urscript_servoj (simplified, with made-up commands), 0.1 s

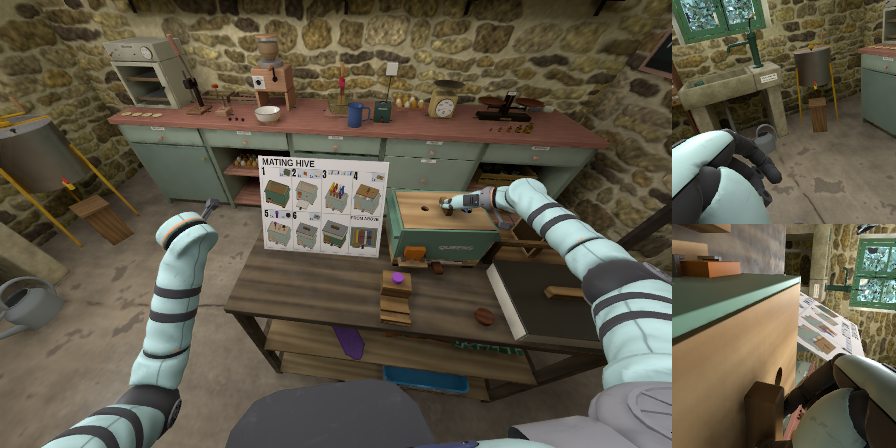R joints 41 58 -32 51 140 -62 -113, 603 -435 1082, 72 -3 -69, 8 100 5, 9, tips 13 24 104, 13 55 106, 5 37 53. L joints 21 12 -6 116 18 -126 133, 497 300 1135, 57 -5 -82, -19 -98 -7, 23, tips 14 -14 91, 14 -64 91, 5 -36 62. Torso joints 430. Base. Head -6 45. Camera 76 -10 1566, 70 -8 -71, -11 -99 0
right: servoj([0.7070, 1.0089, -0.5654, 0.8956, 2.4352, -1.0814, -1.9793])
right: rq_move(225)
right: set_thumb([0.013, 0.024, 0.104])
right: set_index([0.013, 0.055, 0.106])
right: set_middle([0.005, 0.037, 0.053])
left: servoj([0.3739, 0.2159, -0.0989, 2.0287, 0.3138, -2.2029, 2.3196])
left: rq_move(181)
left: set_thumb([0.014, -0.014, 0.091])
left: set_index([0.014, -0.064, 0.091])
left: set_middle([0.005, -0.036, 0.062])
set_torso([0.430])
set_base([0.000, 0.000, 0.0000])
set_head([-0.1100, 0.7800])

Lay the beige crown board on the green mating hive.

right: servoj([0.7079, 1.0084, -0.5658, 0.8945, 2.4352, -1.0825, -1.9793])
right: rq_move(207)
right: set_thumb([0.012, 0.019, 0.104])
right: set_index([0.013, 0.060, 0.105])
right: set_middle([0.005, 0.037, 0.054])
left: rq_move(180)
left: set_index([0.013, -0.065, 0.092])
